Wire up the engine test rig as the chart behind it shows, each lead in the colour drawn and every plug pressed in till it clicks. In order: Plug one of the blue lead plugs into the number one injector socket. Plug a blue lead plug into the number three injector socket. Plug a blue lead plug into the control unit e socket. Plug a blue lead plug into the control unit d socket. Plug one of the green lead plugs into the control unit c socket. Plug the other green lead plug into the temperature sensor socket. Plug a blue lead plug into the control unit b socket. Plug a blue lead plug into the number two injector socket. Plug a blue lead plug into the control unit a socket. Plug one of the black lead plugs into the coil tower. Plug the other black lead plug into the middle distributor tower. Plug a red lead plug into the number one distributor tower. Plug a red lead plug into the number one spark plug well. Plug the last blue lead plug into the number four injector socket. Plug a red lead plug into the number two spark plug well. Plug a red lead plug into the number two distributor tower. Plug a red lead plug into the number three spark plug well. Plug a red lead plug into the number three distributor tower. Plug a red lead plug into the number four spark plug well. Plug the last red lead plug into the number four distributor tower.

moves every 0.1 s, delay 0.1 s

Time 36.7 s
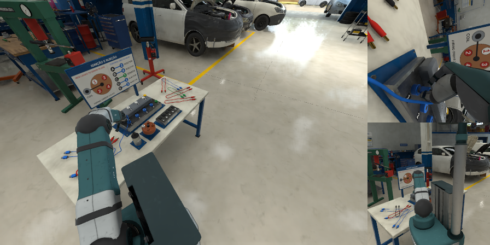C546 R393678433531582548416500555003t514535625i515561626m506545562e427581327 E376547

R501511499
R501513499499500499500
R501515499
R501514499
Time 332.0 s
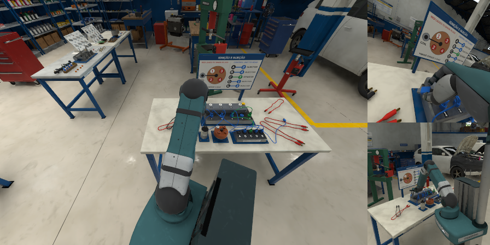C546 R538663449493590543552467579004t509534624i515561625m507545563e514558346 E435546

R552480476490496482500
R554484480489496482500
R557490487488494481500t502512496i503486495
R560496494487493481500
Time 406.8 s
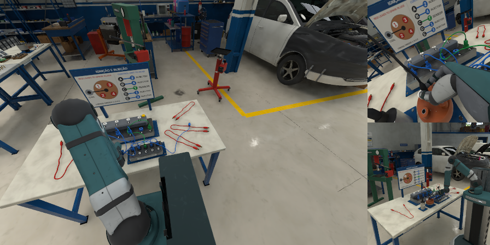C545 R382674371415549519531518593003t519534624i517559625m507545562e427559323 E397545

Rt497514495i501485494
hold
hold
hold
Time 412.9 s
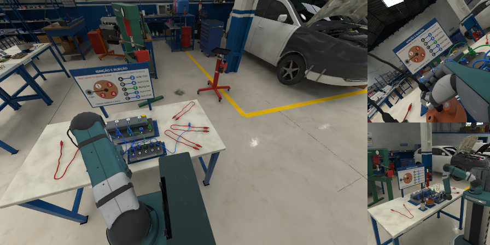C545 R383671369406511531530489595003t515534623i516559625m507545562e419583334 E397545

R500510499t503514496
R500505500
R500504500
R500504500
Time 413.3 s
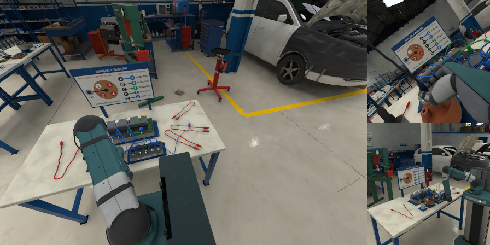C545 R383674369406511531530489595003t516534624i516559625m507545562e418586335 E397545

R500505500
R500505500
R500505500
R499505500
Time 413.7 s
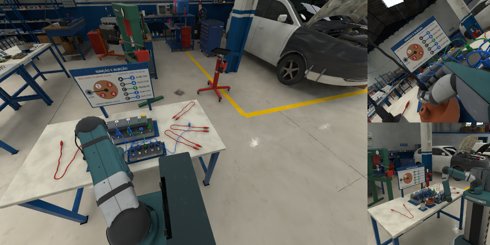C545 R383675369406511531530489595003t518534624i516559625m507545562e417588336 E397545

hold
Rt498514495
hold
hold
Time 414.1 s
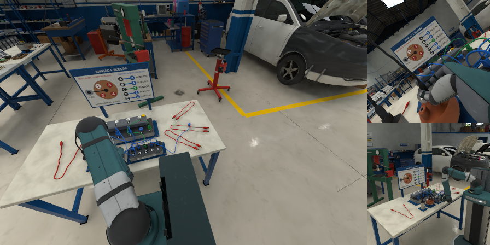C545 R383675369406511531530489595003t519535624i516559625m507545562e417588336 E397545

R499500499499500499500
R499496499498500498500
R499495500497500495500
R499496501495500493500
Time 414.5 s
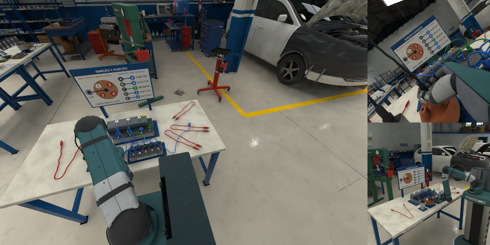C545 R383674369406514531530490595003t517534624i516559625m507545562e418585335 E397545

R500496501494500493500
R500497501494500493500
R500497501494500492500
R500497501494500492500
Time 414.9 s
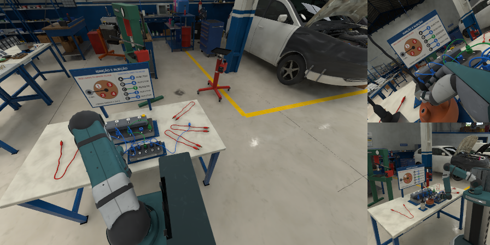C545 R383674369408526529529495596003t517534624i516559625m507545562e420576332 E397545

R500498500496500495500
hold
hold
R499500500500500500500
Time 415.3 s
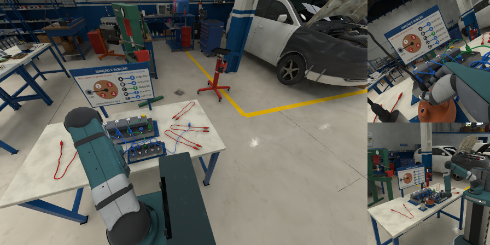C545 R383673369409531528529497596003t517534624i516559625m507545562e422572330 E397545

hold
hold
hold
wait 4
R499501500
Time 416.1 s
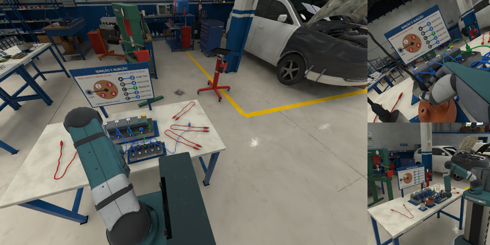C545 R383673369409531528528497596003t517534624i516559625m507545562e422572330 E397545

R499502499
R500503499
R500504500
R500506500
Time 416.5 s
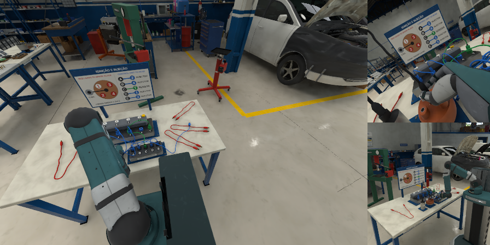C545 R383674369409531528528497596003t517534624i516559625m507545562e421573331 E397545

R500506500t499514495i503484494
hold
R500502500
R500502500
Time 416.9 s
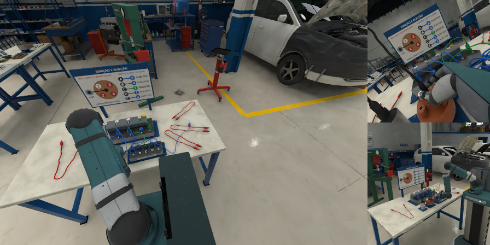C545 R383676369409531528528497596003t517534624i517559625m507545562e421575331 E397545

hold
hold
hold
hold
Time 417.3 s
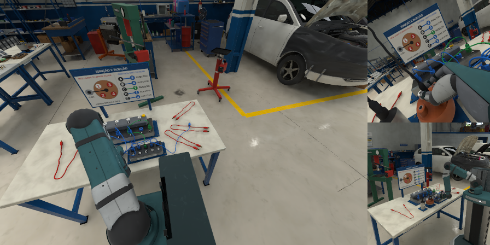C545 R383676369409531528528497596003t517534624i517559625m507545562e421575331 E397545

R500498501497499494500t498513496i501485495
R500496502494498487500t498511496i501487495
R500495501493497484500i501488496
R500496501494496483500t499510497
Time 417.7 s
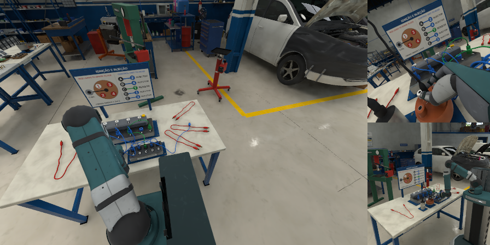C545 R383676370413543524527499596003t516534624i516559625m507545562e422570329 E397545

R499496501496495483500i502490497
R500496501496494483500t500509497
R499497501497493483500
R499497501497492483500
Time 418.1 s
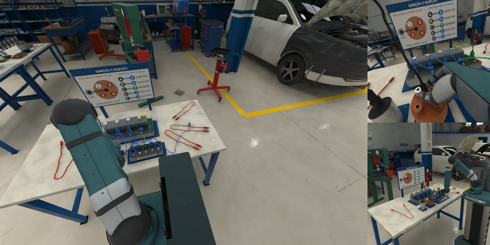C545 R383675370426566514518500598004t515533624i516559625m507545562e428557321 E397545

R499497501498491483500
R499497501498491484500i501491497
R500498501499494490500
R500498500
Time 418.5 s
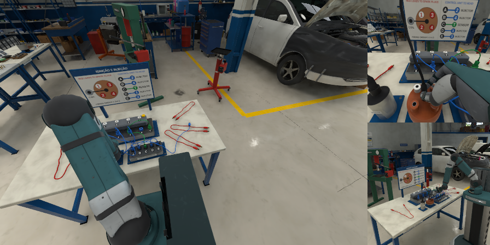C545 R383675370440580504507500600003t515534623i516559625m507545562e431551316 E397545

Rt500508498
Rt500507498i501492497
Rt501511497i502488496m500499501
Rt502521492i503479491m500499502
